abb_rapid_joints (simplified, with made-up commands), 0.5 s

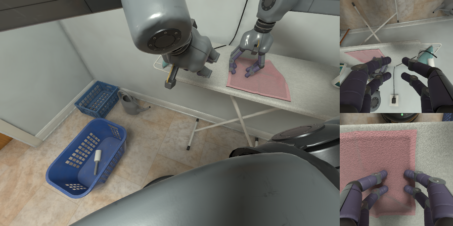R joints 20 114 -31 100 -69 78 132, 467 -548 899, 0 0 -100, 71 70 0, 41, tips 22 -31 176, 22 29 175, -22 29 175, -22 -32 176. L joints 109 20 -83 115 -100 62 139, 420 -249 1051, 41 -58 -71, 82 57 0, 25, tips 22 22 176, 22 -22 176, -22 -22 176, -22 22 176. Torso joints 503. Camera 114 -29 1313, 52 -22 -83, -40 -92 0
T_ROB_R: MoveAbsJ [20.0,114.4,-31.4,100.0,-68.9,77.6,132.0], v10, fine, tool0;
T_ROB_R: g_MoveTo 40.7;
T_ROB_R: Set_thumb [22.1,-31.0,176.0];
T_ROB_R: Set_index [22.1,28.9,175.5];
T_ROB_R: Set_middle [-22.1,29.1,175.3];
T_ROB_R: Set_ring [-22.1,-31.6,175.9];
T_ROB_L: MoveAbsJ [109.4,19.7,-83.1,114.6,-100.2,61.8,139.1], v10, fine, tool0;
T_ROB_L: g_MoveTo 25.4;
T_ROB_L: Set_thumb [21.8,22.2,175.9];
T_ROB_L: Set_index [22.1,-22.4,175.7];
T_ROB_L: Set_middle [-22.1,-22.2,175.6];
T_ROB_L: Set_ring [-22.1,22.5,175.6];
Set_torso [502.9];

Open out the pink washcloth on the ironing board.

T_ROB_R: MoveAbsJ [4.4,107.0,-10.9,97.6,-74.0,82.1,139.3], v200, fine, tool0;
T_ROB_R: g_MoveTo 43.6;
T_ROB_R: Set_thumb [22.1,-30.5,175.9];
T_ROB_R: Set_index [22.1,31.7,176.4];
T_ROB_R: Set_middle [-22.1,32.0,176.3];
T_ROB_R: Set_ring [-22.1,-30.5,175.9];
T_ROB_L: MoveAbsJ [109.4,19.7,-83.1,114.5,-100.1,61.8,139.0], v10, fine, tool0;
T_ROB_L: g_MoveTo 25.9;
T_ROB_L: Set_index [22.1,-22.8,175.8];
T_ROB_L: Set_middle [-22.1,-22.6,175.7];
T_ROB_L: Set_ring [-22.1,22.9,175.7];
